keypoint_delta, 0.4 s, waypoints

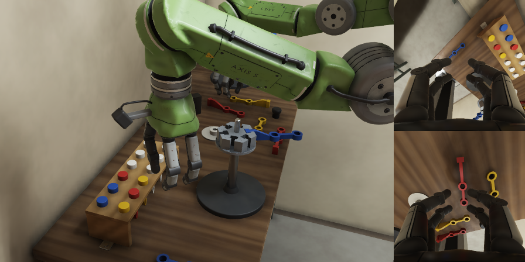R 119 563 1170, 1 100 -2, 63 1 77, 29, tips 18 -23 147, 18 23 147, -18 23 147, -18 -23 147. L -31 410 533, 0 100 0, -46 0 89, 30, tips 18 23 146, 18 -23 147, -18 -23 147, -18 23 147. Base. Camera 647, 2 52 85, 100 -3 0

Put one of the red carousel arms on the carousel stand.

R502525513502500504491500502t500500500m500500500r500500500 L499500500504501496499500503t500500500i500500499m500500499r500500499 B500500500
